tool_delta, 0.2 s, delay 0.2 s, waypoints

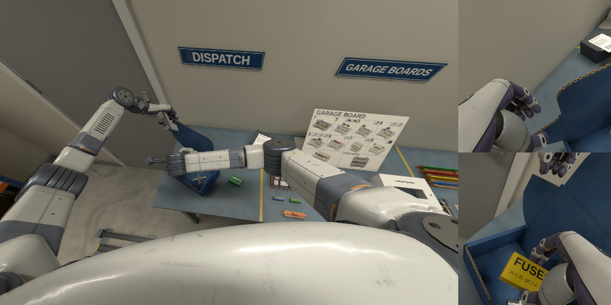R -201 629 345, -11 99 0, 2 0 100, 40, tips 15 17 124, 23 72 125, 7 72 125, -10 42 56, -22 42 51. L -262 529 498, 26 95 -17, -56 0 -83, 30, tips 15 -24 124, 21 -69 126, 4 -69 125, -12 -69 122, -28 -72 109. Base. Head -8 57. Camera 760, 0 84 55, 100 0 0

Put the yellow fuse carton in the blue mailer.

R523525527500501500486t501512498i499493499m500494498r501499500l501498501 L500500499500500498501t500500500i500500500m500501500r500500500l500500500 B500501500 E501500
